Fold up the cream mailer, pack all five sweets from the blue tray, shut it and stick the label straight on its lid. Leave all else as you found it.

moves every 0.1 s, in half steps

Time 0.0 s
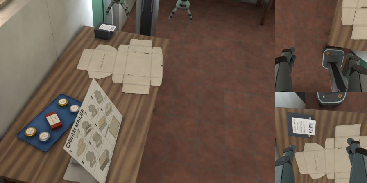C544 R477734687500600500599500490126t500425646i512574647m488574647e482698763 L589739689500600500401500510126t500575645i512426647m488426647e597706764

R499498502 L499498502
B500501499
B501504496
B502509492
B503514488
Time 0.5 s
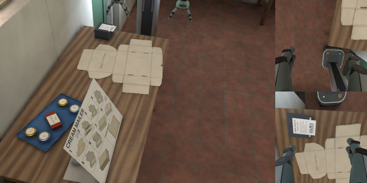C544 R477734687500600500599500488126t500425646i512574647m488574647e483698763 L589739687500600500401500512126t500575645i512426647m488426647e598706763

B504519484
B505523480
B506527477
B507531473
R501498503 L501498503 B508535469
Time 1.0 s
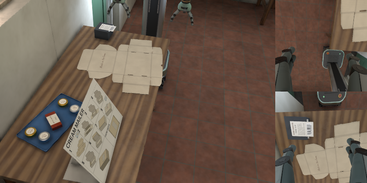C544 R479734688500600500598500480126t500425646i512574647m488574647e491698763 L591739679500600500402500520126t500575645i512426647m488426647e606706754

B509539465
B510543462
B511546459
B512551455
B513553453
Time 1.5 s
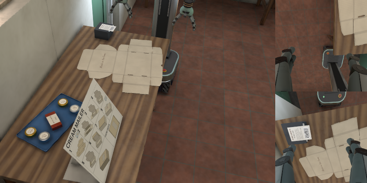C544 R484734689500600500594500466126t500425646i512574647m488574647e505698762 L593739663500600500406500534126t500575645i512426647m488426647e617706737

B514558449
B515560447
B515561445
B517565441
B517566441
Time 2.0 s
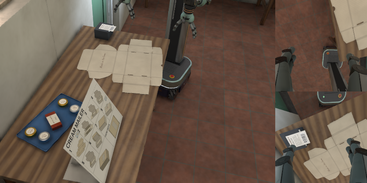C544 R489734689500600500585500448126t500425646i512574647m488574647e524698756 L591739642500600500415500552126t500575645i512426647m488426647e629706710

B518570438
B517570438
B518572436
B519573435
B520576432
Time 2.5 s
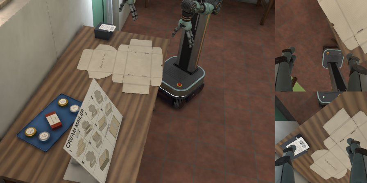C544 R495734688500600500571500429126t500425646i512574647m488574647e545698745 L583739619500600500429500571126t500575645i512426647m488426647e637706676

B520576432
B520575433
B521577432
B520575433
B520575433
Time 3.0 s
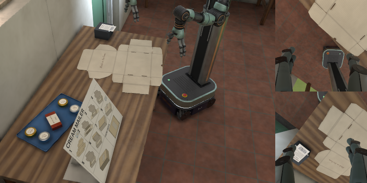C544 R501734685500600500551500414126t500425646i512574647m488574647e564698728 L570739596500600500449500586126t500575645i512426647m488426647e635706638

B519575433
B519573434
B519572435
B518571437
B517569439
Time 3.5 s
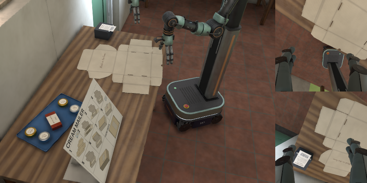C544 R506734681500600500530500404126t500425646i512574647m488574647e577698708 L552740578500600500470500596126t500575645i512426647m488426647e625706604

B518569439
B517567440
B515562445
B515561446
B515558448
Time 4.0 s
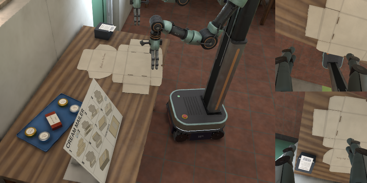C544 R510734676500600500509500400126t500425646i512574647m488574647e585698688 L533739567500600500491500600126t500575645i512426647m488426647e610706576

B514555450
B512552454
B511548457
B511545460
B510540465
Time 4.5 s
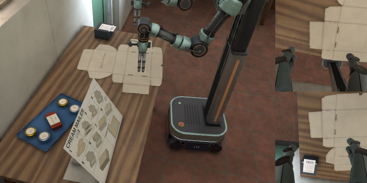C544 R512734673500600500493500400126t500425646i512574647m488574647e588698672 L518739561500600500507500600126t500575645i512426647m488426647e594706557

B508537468
B507532471
B506528474
B505524479
B504520483
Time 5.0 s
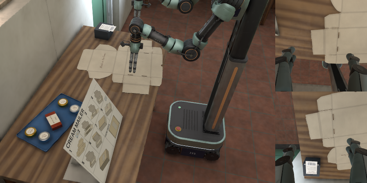C544 R512734670500600500484500401126t500425646i512574647m488574647e589698662 L508739558500600500516500599126t500575645i512426647m488426647e583706547

B503515487
B502510491
B501506495
hold
hold
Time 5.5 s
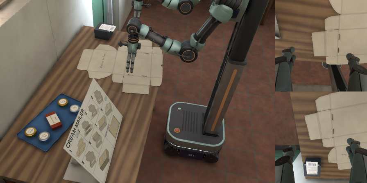C544 R513734670500600500482500402126t500425646i512574647m488574647e588698659 L505739558500600500518500598126t500575645i512426647m488426647e580706544

hold
hold
hold
hold
R503506499e497506501 L503506499e497508501
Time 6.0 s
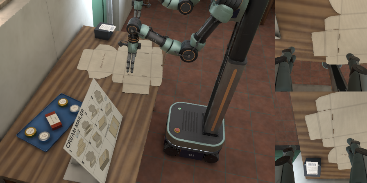C544 R513734670500600500482500402126t500425646i512574647m488574647e588698659 L505740558500600500518500598126t500575645i512426647m488426647e580706544

R502522501e497522501 L502522501e497524501
R504540502e499538502 L502538501e497538501
R502548501e499544502 L502548501e499544502
R503552499e499544502 L502552501e500544500
R503544499e499540502 L502544501e499542502
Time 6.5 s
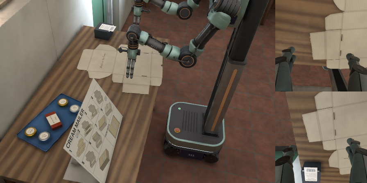C544 R513746670500600500482500402126t500425646i512574647m488574647e589707659 L505751558500600500518500598126t500575645i512426647m488426647e580715544

R504532500e496540500 L503532499e496540500
R502514501e495524502 Le495526502
R502502501
L502496501
hold
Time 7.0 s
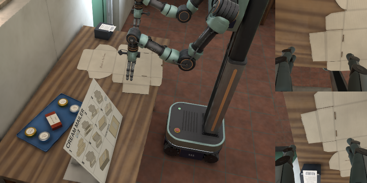C544 R513749670500600500482500402126t500425646i512574647m488574647e588713659 L505754558500600500518500598126t500575645i512426647m488426647e580721544

hold
R485520510492532503500t500503500i500497500m500497500 L485518499501532507500t500497500i500504500m500504500
R466540521486564506500t500512500i500489500m500489500 L465536497500564513500t500488500i500512500m500512500
R460548529483580507500i500488500m500488500 L457542496501576516500t500488500i500512500m500512500
R459548526482582509500t500510499i500489499m500489499 L454540496501578516500t500490500i500511500m500511500
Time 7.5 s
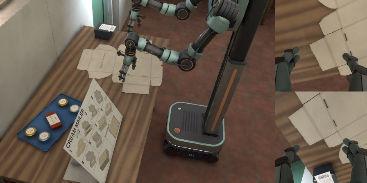C544 R506757674495600492442490419109t500436646i512562647m488562647e587712665 L498761558492600502557503582109t500564646i512438647m488438647e580720543

R462550525480582508500t500507499i500490499m500490499 L455542495502580517500t500493500i500511500m500511500
R463548523480582508500t500506500i500489500m500489500 L456540493501580519500t500494500i500511500m500511500
R463546523482580509500t500506500i500488500m500488500 L456540493501578519500t500494500i500511500m500511500
R460550524483582507500t500506500i500487500m500487500 L455542495501578519500t500494500i500511500m500511500
R457552525483580507500t500508500i500488500m500488500 L455540495501578516500t500493500i500511500m500511500
